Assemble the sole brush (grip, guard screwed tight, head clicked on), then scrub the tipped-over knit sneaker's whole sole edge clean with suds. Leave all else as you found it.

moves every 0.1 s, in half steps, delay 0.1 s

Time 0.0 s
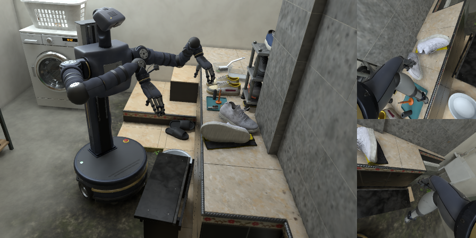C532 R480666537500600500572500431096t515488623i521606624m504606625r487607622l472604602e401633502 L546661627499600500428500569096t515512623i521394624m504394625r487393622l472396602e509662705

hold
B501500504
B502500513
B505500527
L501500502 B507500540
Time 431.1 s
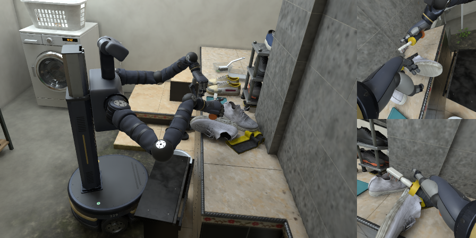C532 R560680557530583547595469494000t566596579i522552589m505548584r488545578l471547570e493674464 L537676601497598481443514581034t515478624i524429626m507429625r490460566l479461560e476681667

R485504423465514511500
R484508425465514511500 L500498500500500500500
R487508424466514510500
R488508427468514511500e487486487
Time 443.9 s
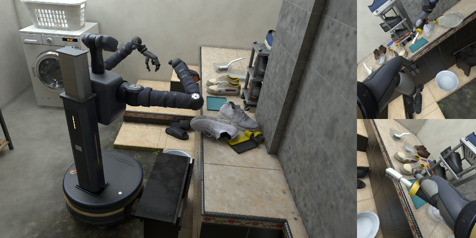C532 R532684657517598511576480562000t565596579i522551588m505547583r488545578l471546570e532668565 L463678698511598483403514518034t515478624i524429626m507429625r490460566l479461560e373682699

B506500507
B507500508
B507500509
B507500509
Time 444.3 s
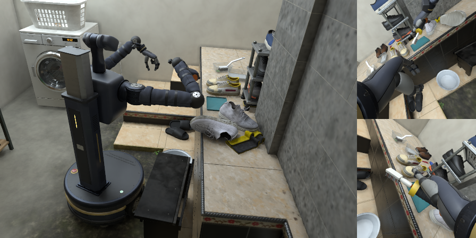C532 R531684663517598511575480563000t565596579i522551588m505547583r488545578l471546570e533668570 L462678702512598483402514516034t515478624i524429626m507429625r490460566l479461560e372682701

B508500510
B509500511
B509500511
B509500511
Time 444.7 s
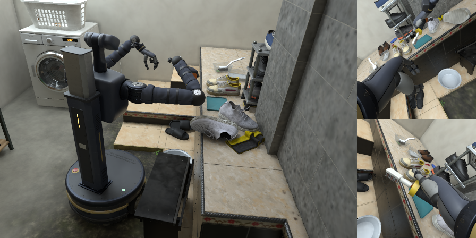C532 R530684670517598512573480566000t565596579i522551588m505547583r488545578l471546570e535668578 L459678707512598484402514513034t515478624i524429626m507429625r490460566l479461560e370682704

B510500512
B510500513
B511500513
B511500513
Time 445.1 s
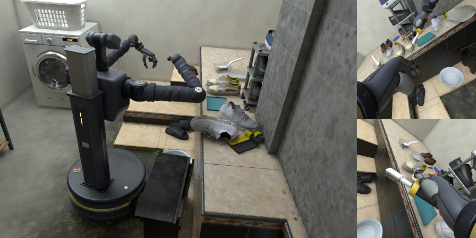C532 R529684679516598512570480568000t565596579i522551588m505547583r488545578l471546570e537667587 L457678713513598484402514510034t515478624i524429626m507429625r490460566l479461560e367682707

B511500513
B510500513
B511500513
B511500513
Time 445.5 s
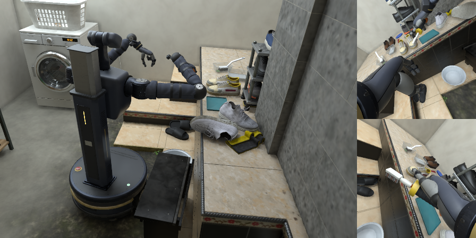C532 R527684688516598513568480571000t565596579i522551588m505547583r488545578l471546570e539668597 L453678720513598485401514506034t515478624i524429626m507429625r490460566l479461560e364682710

B511500514
B511500514
B510500513
B510500512
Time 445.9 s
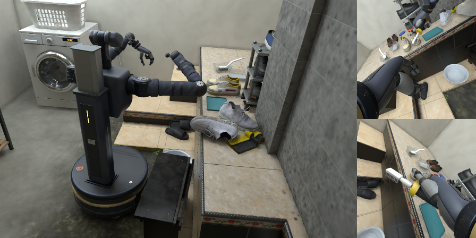C532 R524684698515598513565480574000t565596579i522551588m505547583r488545578l471546570e540668607 L450678727514598485401514502034t515478624i524429626m507429625r490460566l479461560e361682713

B510500512
B510500512
B509500512
B509500511
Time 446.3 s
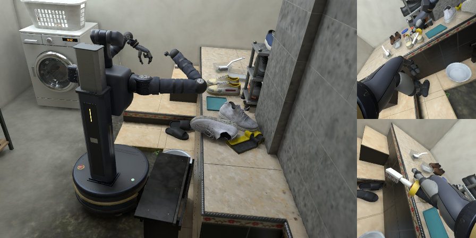C532 R522684707515598514562480576000t565596579i522551588m505547583r488545578l471546570e541668616 L446678733515598486401514498034t515478624i524429626m507429625r490460566l479461560e358682716

B509500510
B508500510
B507500509
B507500508
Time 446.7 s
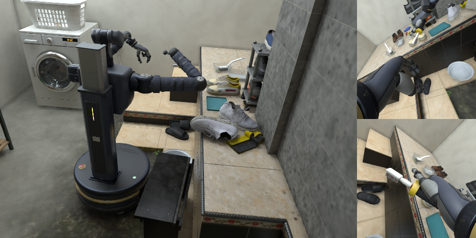C532 R519684715514598514559480578000t565596579i522551588m505547583r488545578l471546570e541668625 L443678738515598486401514495034t515478624i524429626m507429625r490460566l479461560e355682718

B507500507
B506500507
B505500506
B504500505
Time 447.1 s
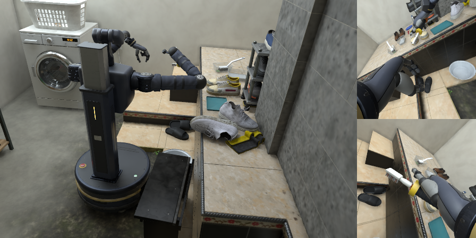C532 R517684720514598515558480579000t565596579i522551588m505547583r488545578l471546570e541668631 L440678742515598486401514492034t515478624i524429626m507429625r490460566l479461560e353682720

B503500505
Ri500498496 B503500504
hold
B501500501
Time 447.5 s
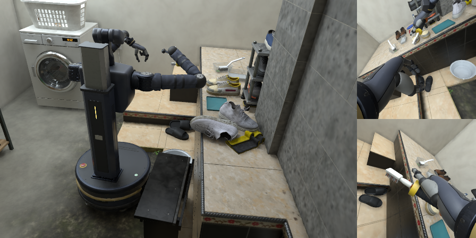C532 R516684723514598515556480580000t565596579i522551588m505547583r488545578l471546570e541668634 L439678744516598487401514491034t515478624i524429626m507429625r490460566l479461560e352682721

hold
B501500501
hold
B502500502
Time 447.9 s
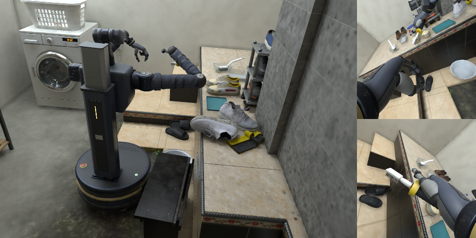C532 R516684724514598515556480580000t565596579i522551588m505547583r488545578l471546570e541668635 L438678744516598487401514491034t515478624i524429626m507429625r490460566l479461560e352682721

B503500503
B503500504
B503500505
B504500506
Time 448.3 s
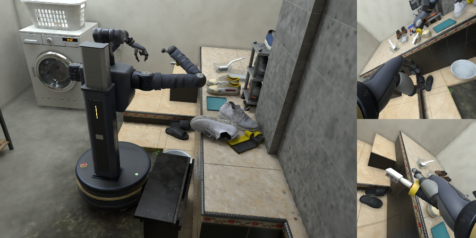C532 R515684726514598515555480581000t565596579i522551588m505547583r488545578l471546570e541668637 L438678745516598487402514490034t515478624i524429626m507429625r490460566l479461560e351682722

B506500506
B506500507
B506500508
B507500509
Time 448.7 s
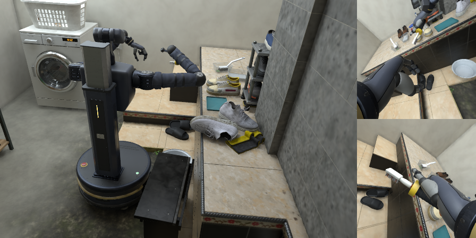C532 R513684730513598515554480582000t565596579i522551588m505547583r488545578l471546570e541668642 L435678748516598487402514488034t515478624i524429626m507429625r490460566l479461560e349682723

B508500510
B508500510
B509500511
B509500511
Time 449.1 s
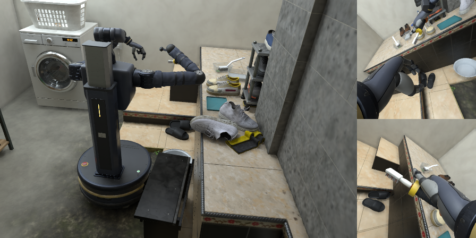C532 R510684737513598516552480583000t565596579i522551588m505547583r488545578l471546570e541668649 L432678752516598488402514485034t515478624i524429626m507429625r490460566l479461560e347682724

B509500512
B510500512
B511500512
B510500513
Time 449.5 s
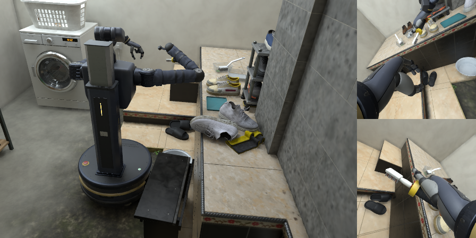C532 R507684744512598516549480585000t565596579i522551588m505547583r488545578l471546570e540668658 L428678757517598488403514482034t515478624i524429626m507429625r490460566l479461560e343682727

B510500513
B511500513
B511500513
B511500514
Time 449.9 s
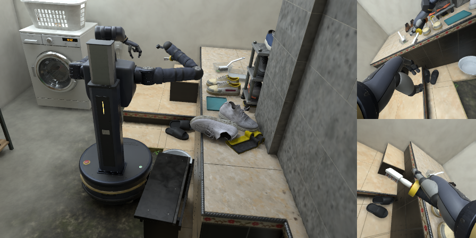C532 R502684753512598517545480587000t565596579i522551588m505547583r488545578l471546570e539667668 L423677763517598489403514478034t515478624i524429626m507429625r490460566l479461560e340682729

B511500514
B511500513
B511500513
B510500513
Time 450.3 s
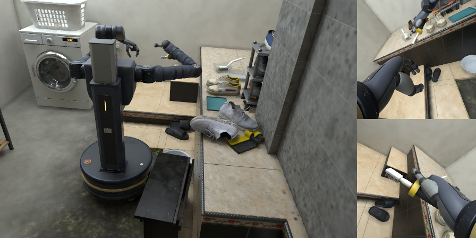C532 R497684762511598517542480589000t565596579i522551588m505547583r488545578l471546570e537668678 L417678768518598490404514474034t515478624i524429626m507429625r490460566l479461560e336682731

B510500513
B510500512
B510500512
B510500511
